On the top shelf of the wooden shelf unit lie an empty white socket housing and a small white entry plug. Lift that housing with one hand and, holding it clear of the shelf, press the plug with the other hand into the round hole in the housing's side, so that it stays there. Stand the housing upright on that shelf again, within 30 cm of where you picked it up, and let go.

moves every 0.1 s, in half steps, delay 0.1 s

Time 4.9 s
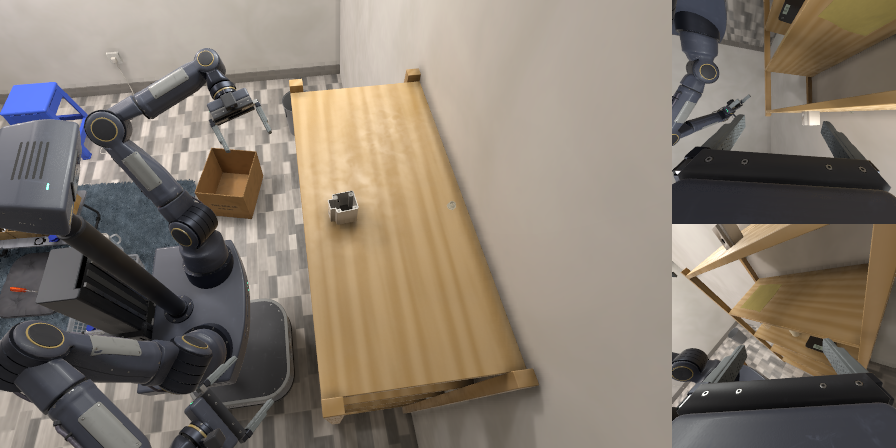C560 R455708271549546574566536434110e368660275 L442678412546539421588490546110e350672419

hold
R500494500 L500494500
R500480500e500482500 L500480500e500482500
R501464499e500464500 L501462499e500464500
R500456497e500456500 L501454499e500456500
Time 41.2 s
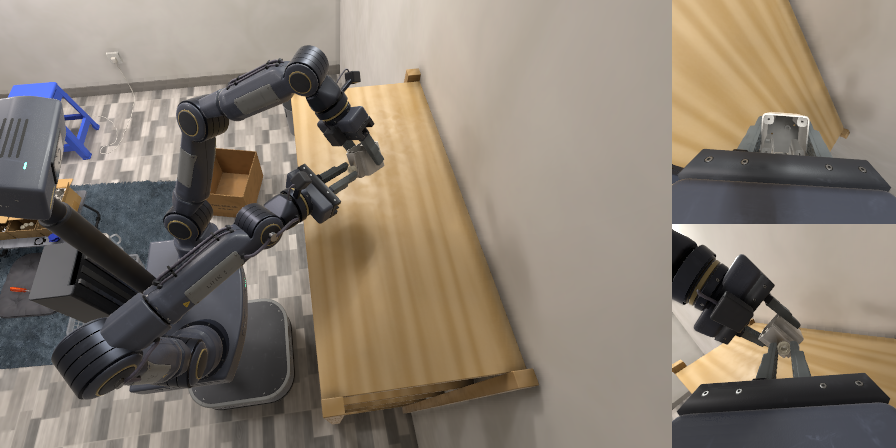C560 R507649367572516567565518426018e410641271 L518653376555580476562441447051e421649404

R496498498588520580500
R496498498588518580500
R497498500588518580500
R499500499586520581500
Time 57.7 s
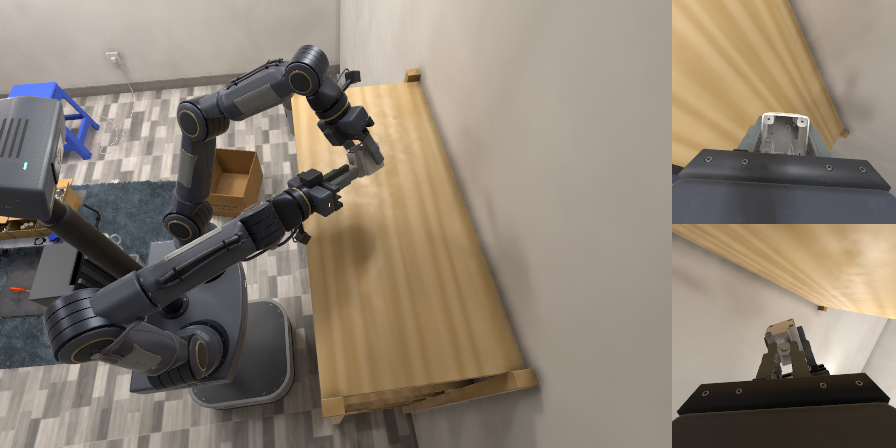C560 R508650367572516567431527567018e401640283 L518653376555580476562441447051e422649404

R499498499588520580500
R500498497588520580500
R500498497589520581500
R500498497589520581500
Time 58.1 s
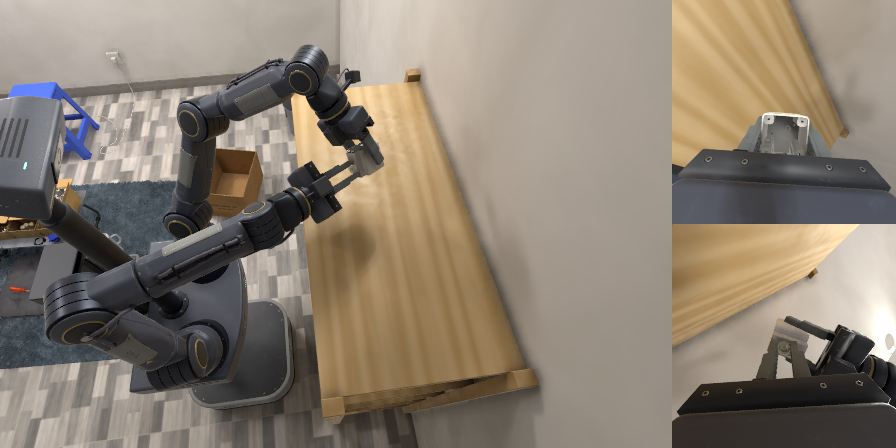C560 R508650367572516568457434562018e396641292 L518653376555580476562441448051e422649404

R500498497586520581500
R499498496586520581500
R500498497590522583500
R500498497589522581500
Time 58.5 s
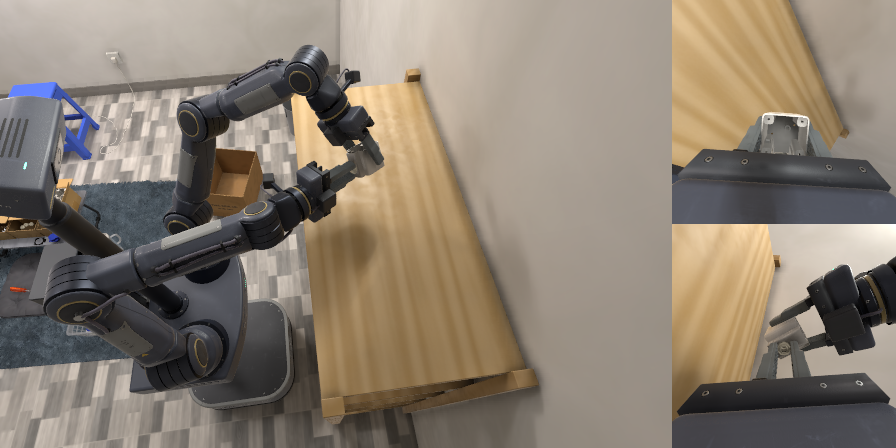C560 R508650368572516568515401508018e392643300 L518653376555580476562441448051e422649404

R500500497587520583500
R499500496587520583500
R499500496588520580500
R500498497588520580500
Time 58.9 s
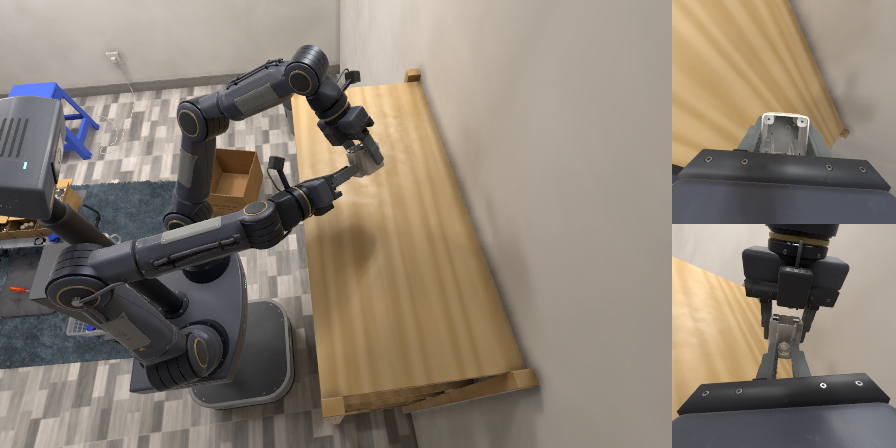C560 R508650368572516568559434453018e391644304 L518653376555580476562441447051e422649404

R500498497583520578500
R500500497557514553500
R497500497523506522500
hold
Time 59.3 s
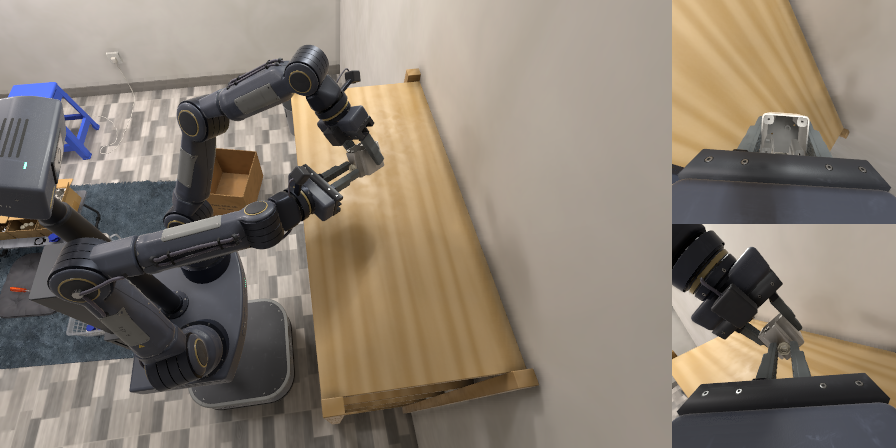C560 R508650368572516567568506426018e390645307 L518653376555580476562441447051e422649404

hold
R499498499499500499510
hold
hold
hold
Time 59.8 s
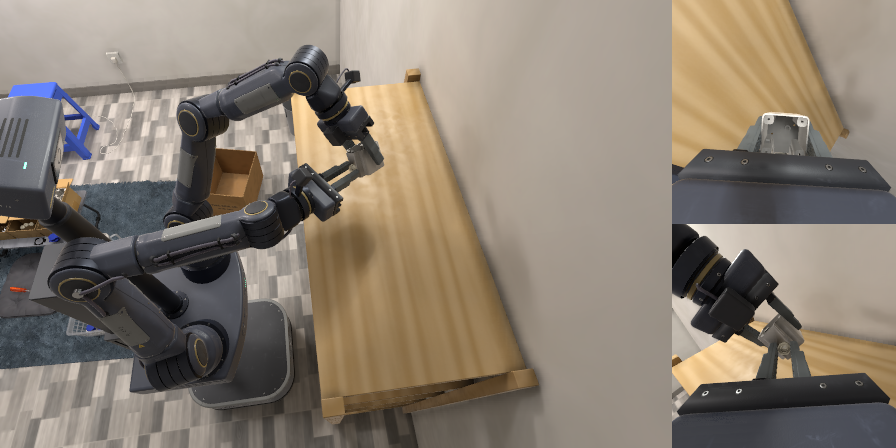C560 R508650368572516567568505427018e390645307 L518653376555580476562441447051e422649404

hold
hold
R496500498497500497500
R497500497469494469500
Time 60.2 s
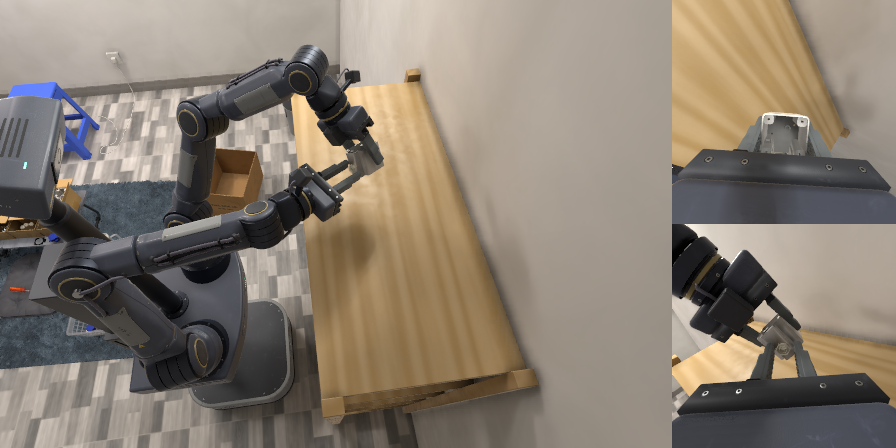C560 R508650368572516567567505426028e390645307 L518653376555580476561441447051e422649404

R497498497434486438500
R497498497417480422500
R497498497411480419500e506494486
R497500497411480419500
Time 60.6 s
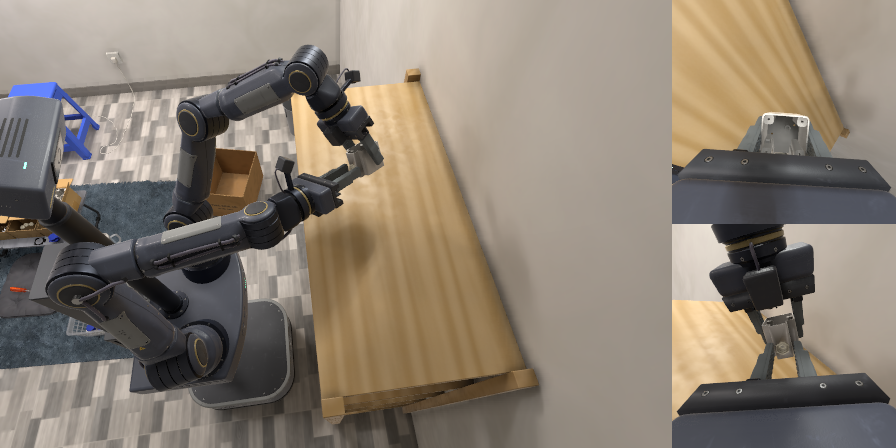C560 R508650367572516567563444446028e391644305 L518653376555580476561441447051e422649404

R497498500410480417500
R497498497413480417500
R497498497414480419500
R497498497414480419500
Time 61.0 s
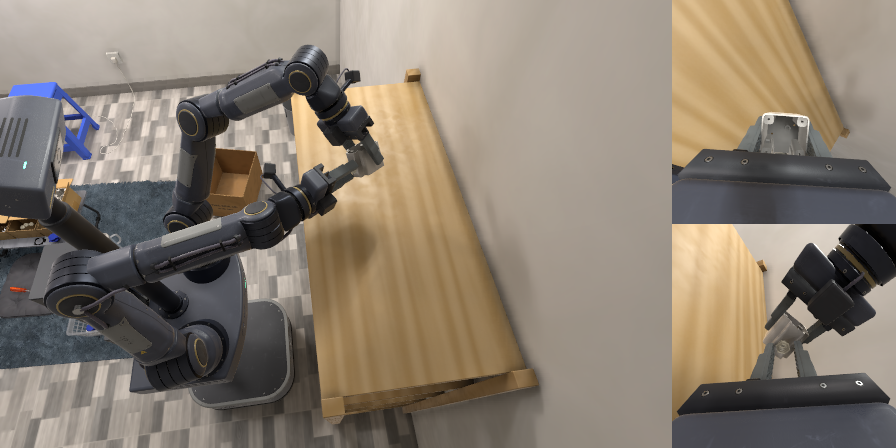C560 R508650367572516567516401506028e392642300 L518653376555580476561441447051e421649404

R499498499411482419500
R497500497411482419500
R496498498410480417500
R496498498410480417500
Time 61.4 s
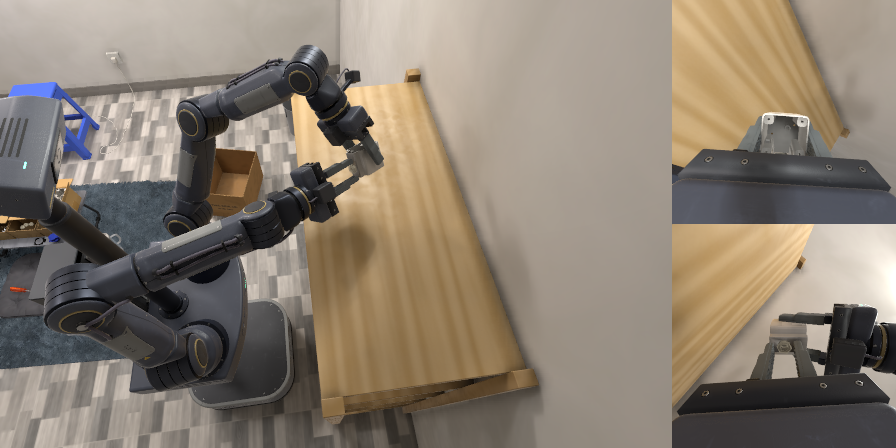C560 R508650367572516567458433562028e395641293 L518653376555580476561441447051e421649404

R497498497413480417500
R499498499415480420500
R497498497412480420500
R496498498412482420500
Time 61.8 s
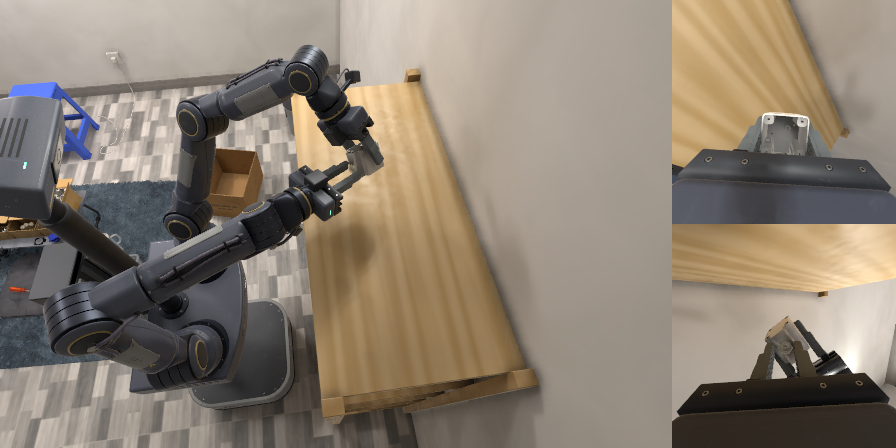C560 R508650367572516567431516570028e400640285 L518653376555580476561441447051e421649404

R496498498413480417500
R497500500414480419500
R499500499413480417500
R497498500411482419500
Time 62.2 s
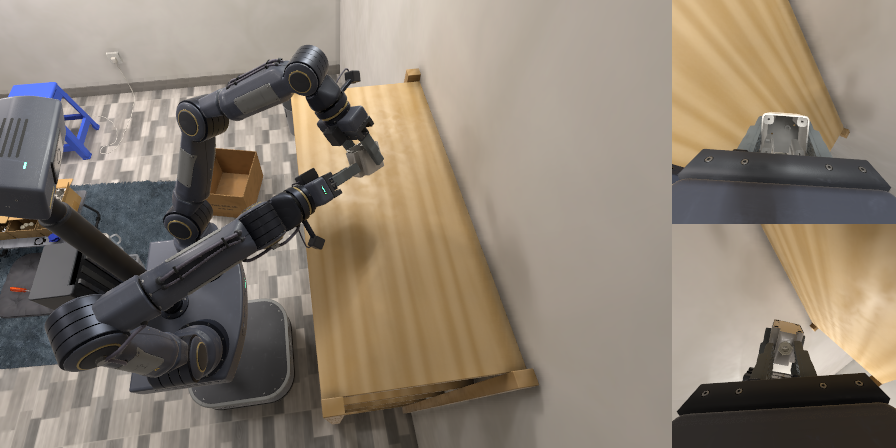C560 R508650367572516568463591519028e405640279 L518653376555580476561441447051e421649404

R496498498411482419500
R496498498413480417500
R497498497414480419500
R497498497414480419500
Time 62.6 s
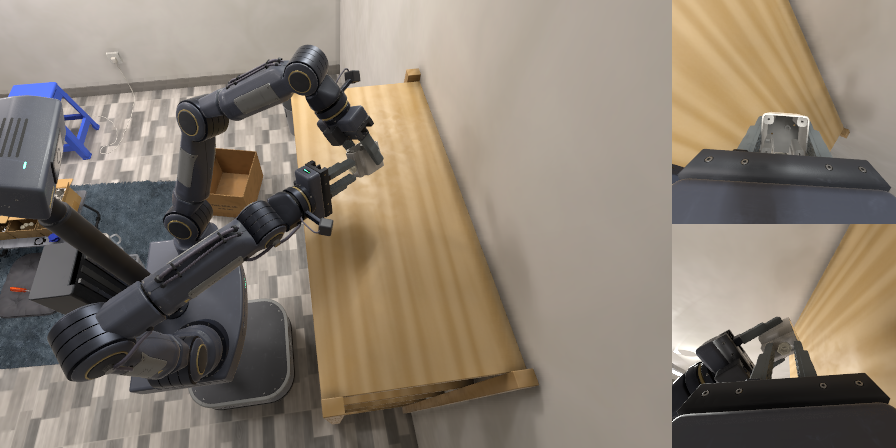C560 R508650367572516567522587455028e407640276 L518653376555580476561441447051e421649404

R496498498411480419500
R499500499410480417500
R497498500417482422485
R496498498447488448500
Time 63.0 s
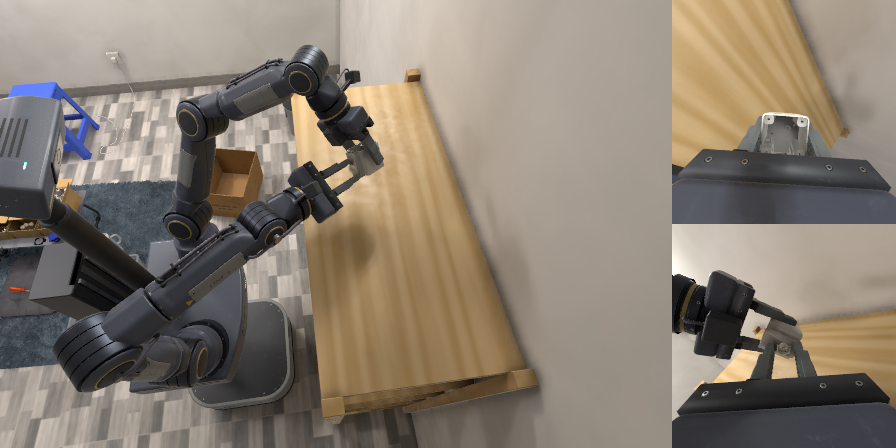C560 R508650367572517567562528427028e410640273 L518653376555580476561441447051e421649404

hold
hold
R497498500500500500500
hold
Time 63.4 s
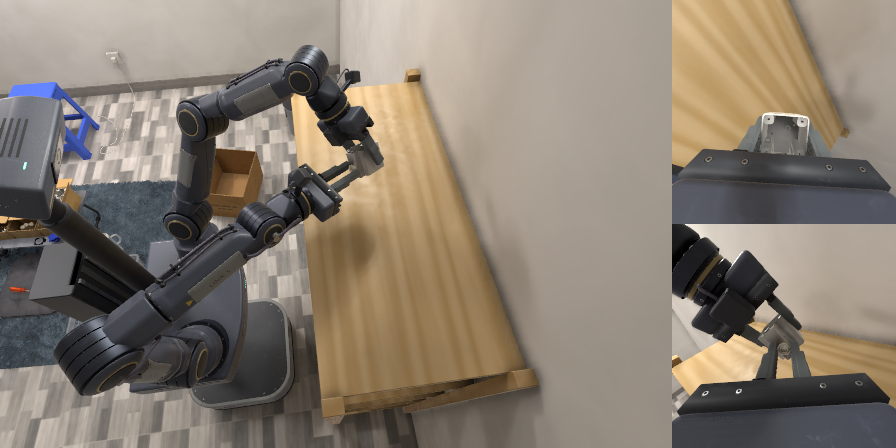C560 R508649367572516567567505426018e410640272 L518653376555580476561441447051e421649404

R499500499504502504500
R499500499534508531500
R499500499567514561500
R499498499582518577500
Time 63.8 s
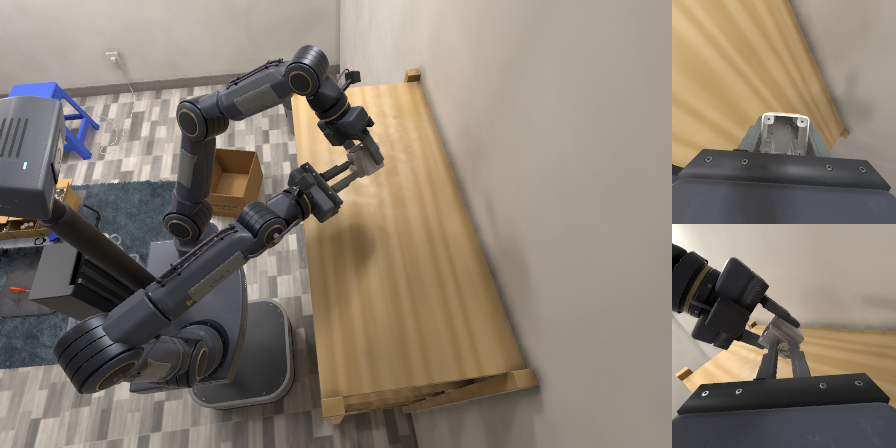C560 R508650367572516567562528427018e410640273 L518653376555580476562442447051e421649404

R499498499587520583500
R497498500587520583500
R497498500588520580500
R497498500589520581500
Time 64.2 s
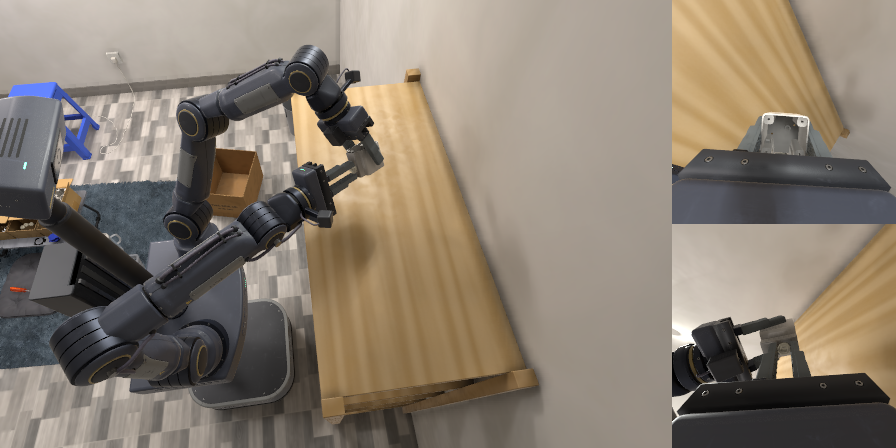C560 R508650367572516568515591462018e408640275 L518653376555580476562442447051e422649404

R497498500587520583500
R499498499586520581500
R497498500588520580500
R497496500589520581500e482500528
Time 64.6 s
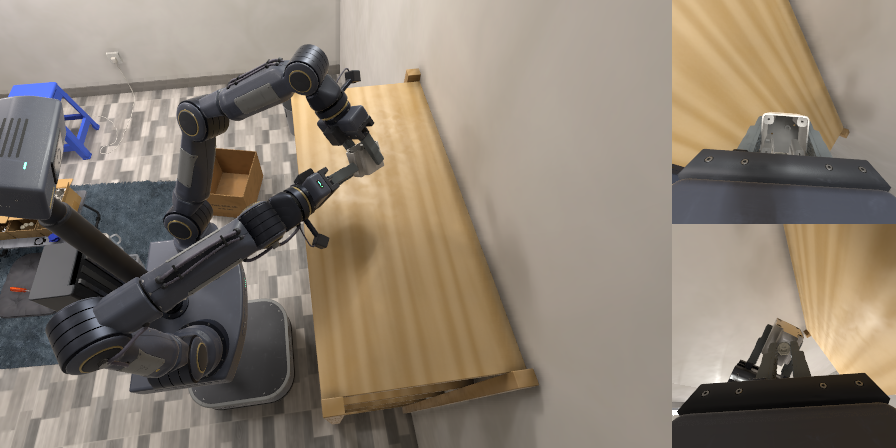C560 R508650367572516567457587525018e405640279 L518653376555580476562441447051e422649404

R499496499589520581500
R499496499589520581500
R499496499589520581500
R499496499588520580500
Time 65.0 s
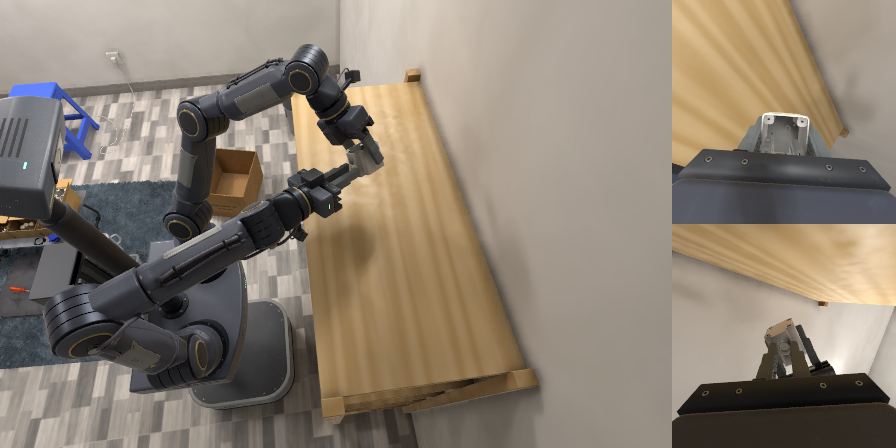C560 R508650367572516567431516570018e400640284 L518653376555580475562441448051e422649404

R499496499588520580500
R500496497589520581500
R500496497589520581500
R500498497589520581500
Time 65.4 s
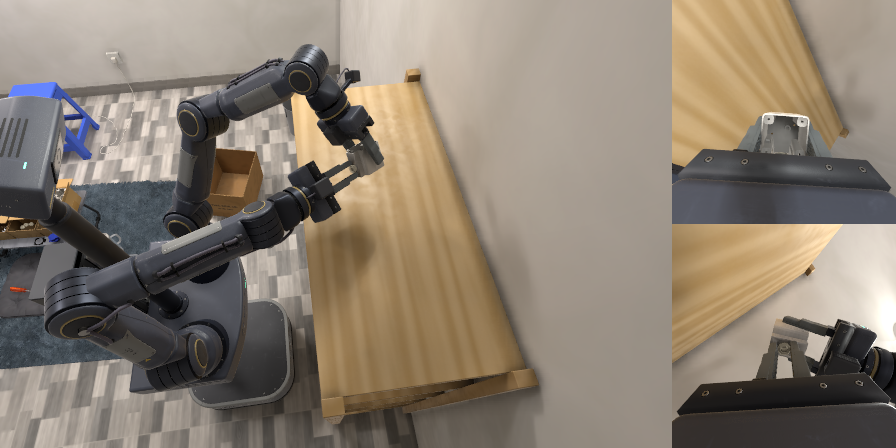C560 R508650368572516567457435562018e396641291 L518653376555580475562441448051e422649404

R500498497588520580500
R500498497589520581500
R500498497590522583500
R500498497586520581500
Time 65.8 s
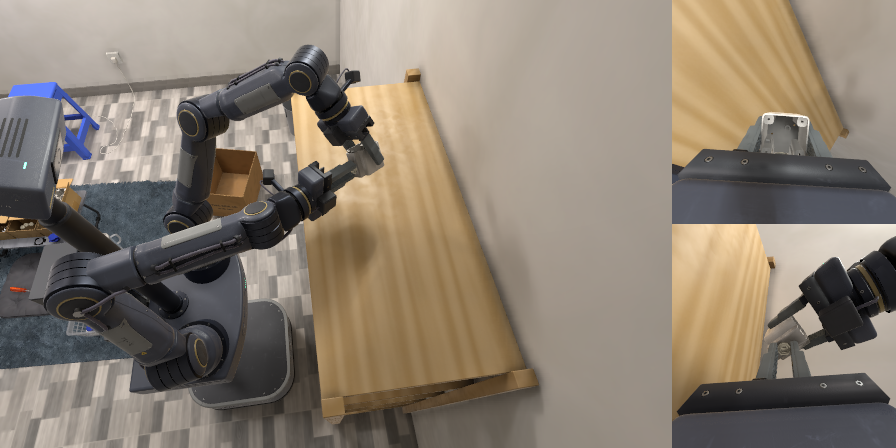C560 R508650368572516567523403499018e392643301 L518653376555580476562441448051e422649404

R500498497587520583500
R502498496588520580500
R500498497588520580500
R500500497589520581500
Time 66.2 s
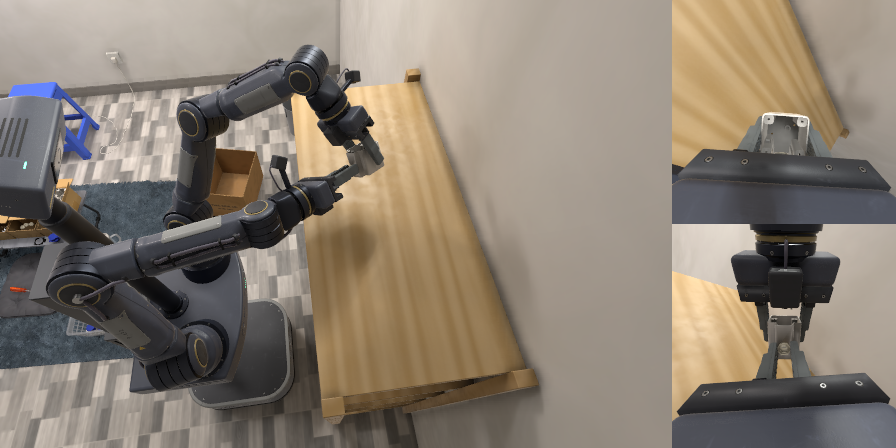C560 R508650368572516568562442447018e391644305 L518653376555580476562441447051e422649404

R500500497583520578500
R500500497553514552500
R499498496523506522500
hold
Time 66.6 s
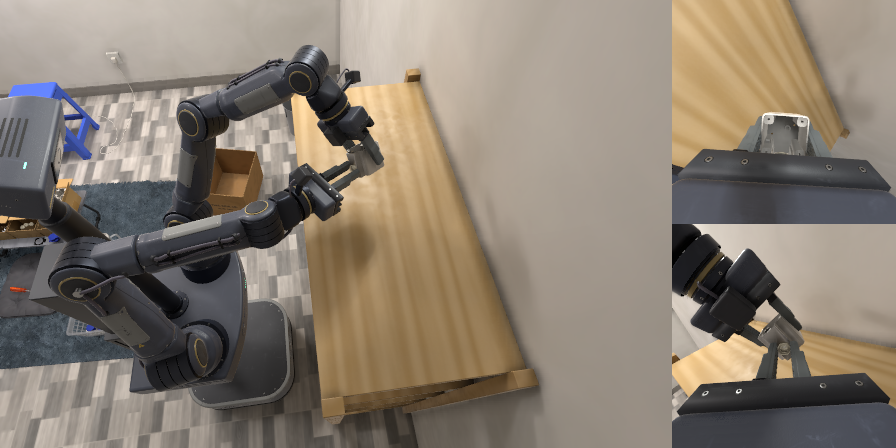C560 R508650368572516567568505426018e390645308 L518653376555580476562441447051e422649404

hold
R499498499499500499510
hold
hold
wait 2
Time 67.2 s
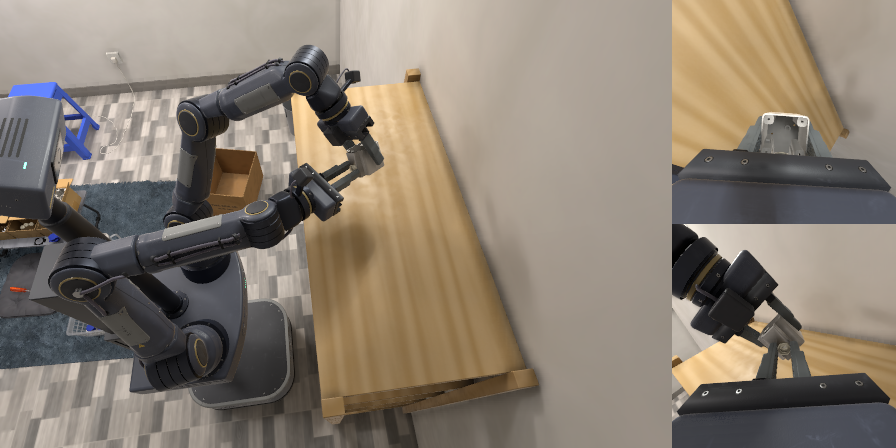C560 R508649368572516567568506427021e390645308 L518653376555580476562441447051e422649404

R496500498
R496500498496500496500
R496500498469494469500
R497500500434486438500e503498494
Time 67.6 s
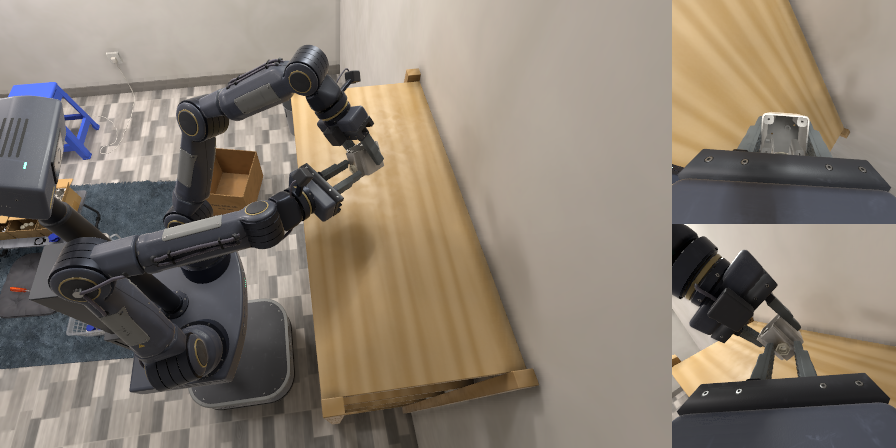C560 R509650368572516567568504426028e390645308 L518653376555580476561441447051e421649404

R497498497415480423500
R499498496411480419500
R497498497411480416500
R497498500413480417500
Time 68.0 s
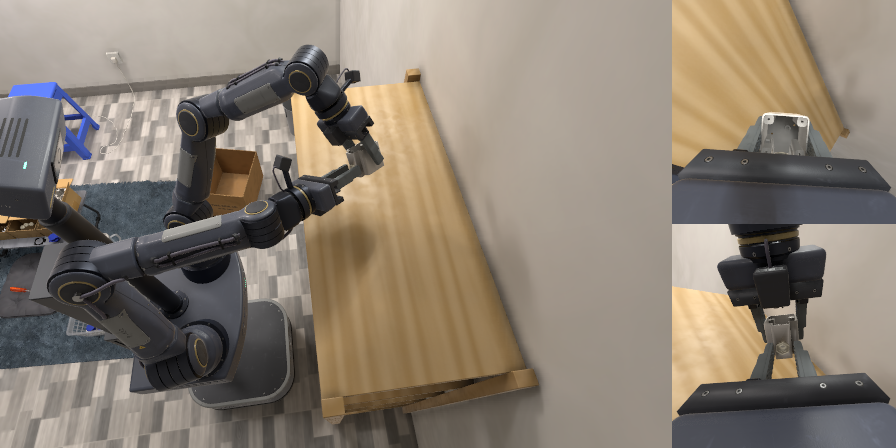C560 R509650368572516567559435452028e391644305 L518653376555580476561441447051e422649404

R497498497411480419500
R497500497411482419500
R497498497413480417500
R497498500413480417500
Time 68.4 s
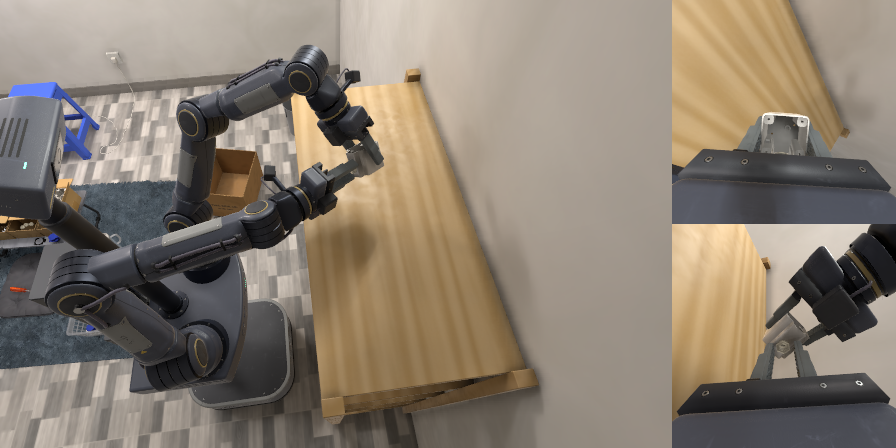C560 R509650368572516567509401514028e393642300 L518653376555580476561441447051e422649404

R497498497411480419500
R496500498411480419500
R497498497410480417500
R499498499413482417500
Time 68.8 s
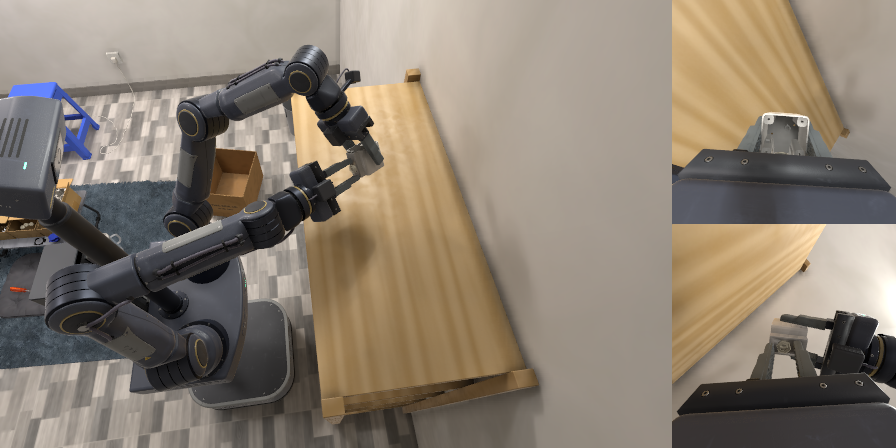C560 R508650368572516567452442566028e396641292 L518653376555580476561441447051e422649404

R497498500414480419500
R496500498411480419500
R497498497410480417500
R497498497414482419500
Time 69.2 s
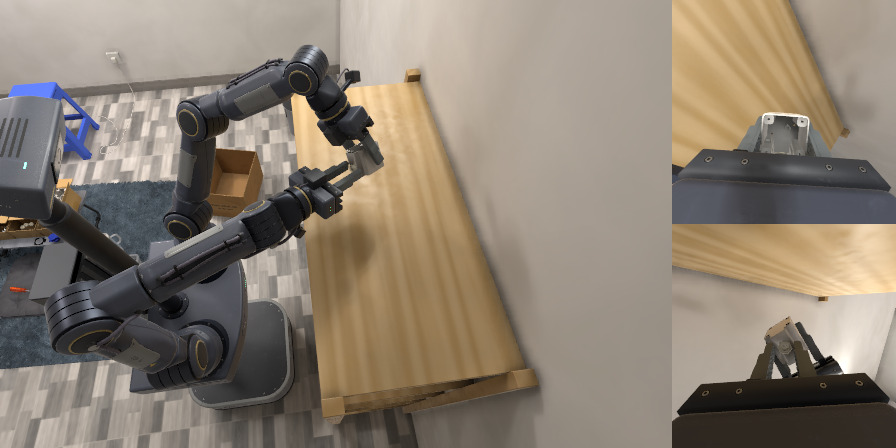C560 R509650368572516567431527567028e401640285 L518653376555580476561441447051e421649404

R499498499413480417500
R497498500411480419500
R496498498411480419500
R496500498413480417500
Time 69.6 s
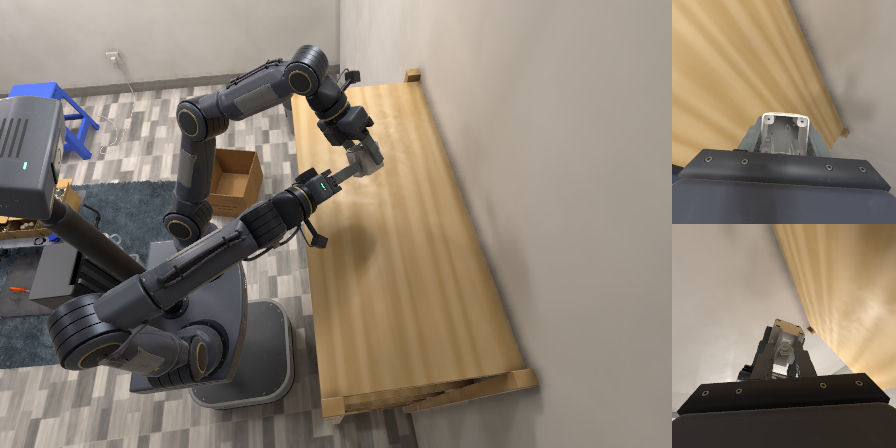C560 R509650368572516567462591519028e404640280 L518653376555580476561441447051e421649404

R497500497413480417500
R499498499413480417500
R497498500413482417500
R496498498413482417500
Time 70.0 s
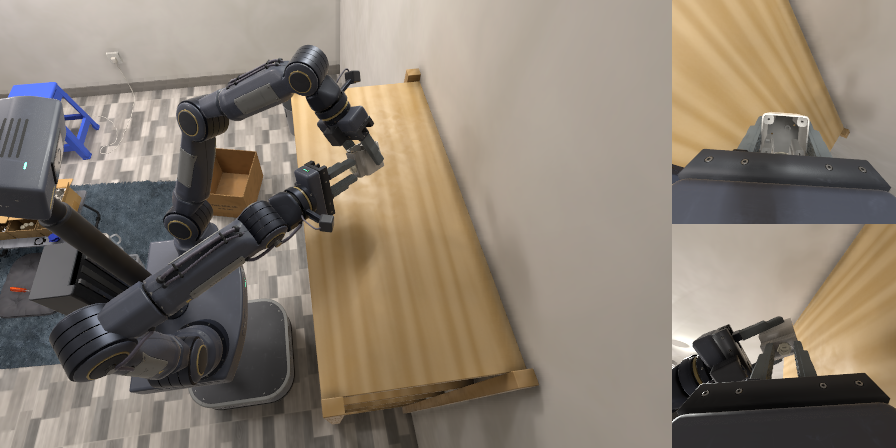C560 R509650368572516568522587456028e408640276 L518653376555580476561441447051e421649404

R496498498412480420500
R497498497415482423485
R499498499445488447500
R497500500478494479500
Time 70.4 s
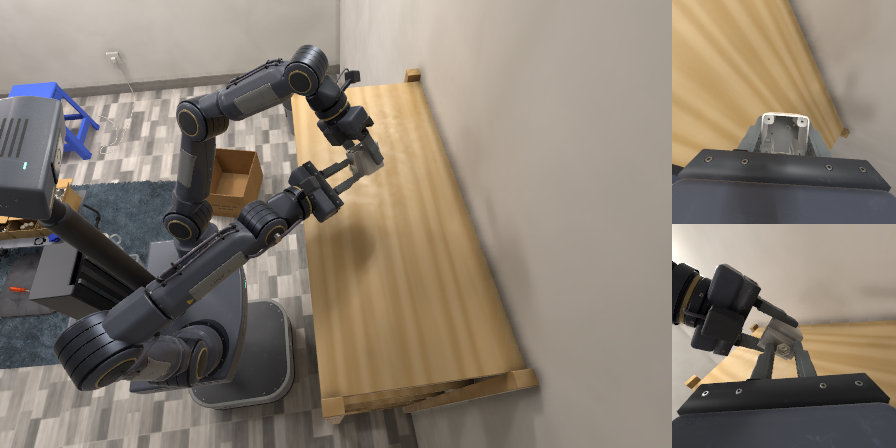C560 R509650368572516567564519426028e410640273 L518653376555580476561441447051e421649404

hold
R496498498
hold
R497498497506502503500
